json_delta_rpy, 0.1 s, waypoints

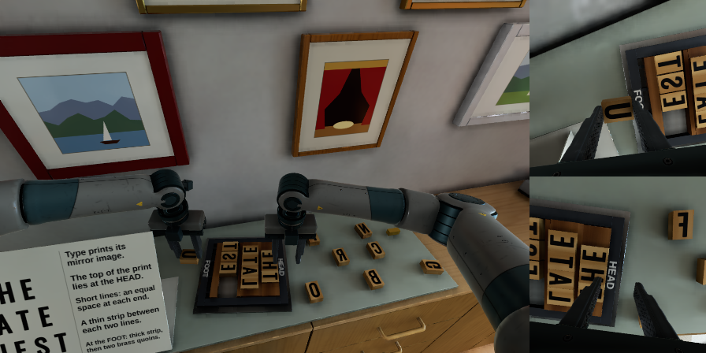R 563 -169 83, 1 0 -100, -20 -98 0, 55. L 630 108 95, 5 -1 -100, -22 -98 -1, 49. Base. Camera 167 -18 718, 77 -16 -62, -20 -98 0

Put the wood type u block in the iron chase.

{"right": {"position": {"x": -17.6, "y": -86.5, "z": -1.6}, "rotation": {"roll": -0.1, "pitch": 0.4, "yaw": 1.0}}, "left": {"position": {"x": -31.7, "y": -48.6, "z": -1.1}, "rotation": {"roll": -0.2, "pitch": -0.9, "yaw": -0.2}, "grip": 0.32}, "base": {"forward": -0.1, "left": 0.5, "turn_left": 0.0}}
